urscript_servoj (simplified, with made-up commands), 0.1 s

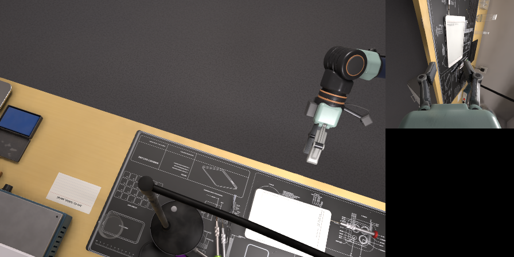R joints 67 -5 114 47 -85 28, 302 -274 101, 78 2 -62, 62 1 78, 60. Torso joints 330. Base. Camera 674 -456 962, -36 -13 -92, -33 94 0
servoj([1.1627, -0.0950, 1.9897, 0.8157, -1.4884, 0.4919])
rq_move(94)
set_torso([0.330])
set_base([0.000, 0.000, 0.0000])

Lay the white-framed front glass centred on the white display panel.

servoj([1.2324, -0.1132, 2.0248, 0.8780, -1.5292, 0.4577])
rq_move(91)
